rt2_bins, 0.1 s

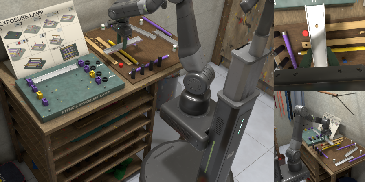R 520 108 110, 0 -1 -100, 100 0 0, 37. Base. Camera -714 1057 1135, 57 -50 -65, -62 -78 5

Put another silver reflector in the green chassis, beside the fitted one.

0 128 147 128 128 128 127 193 128 128 128
